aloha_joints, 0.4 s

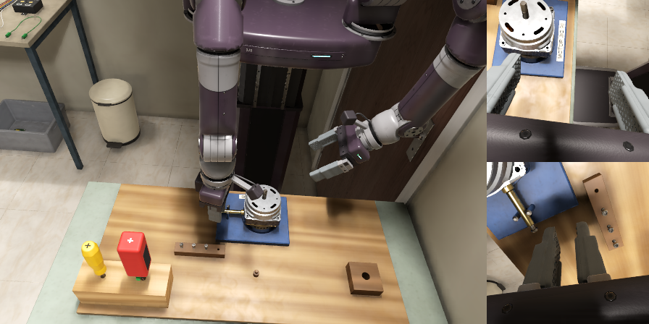R joints -7 43 55 71 3 11 109, 409 -145 124, 0 1 -100, 97 -25 0, 20. L joints 13 47 40 107 86 42 -19, 290 88 200, -6 -70 -71, -100 9 0, 94. Torso joints 972. Base. Camera 867 -122 800, -68 4 -73, -2 100 7
[0.229, 0.814, 0.692, 1.867, 1.495, 0.740, -0.330, 1.00, -0.119, 0.744, 0.958, 1.239, 0.049, 0.196, 1.895, 0.21, 0.972, 0.000, 0.000, 0.000]

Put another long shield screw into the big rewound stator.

[0.230, 0.814, 0.693, 1.868, 1.494, 0.739, -0.331, 1.00, -0.030, 0.954, 0.850, 1.042, 0.010, 0.280, 1.607, 0.21, 0.972, 0.000, 0.000, 0.000]
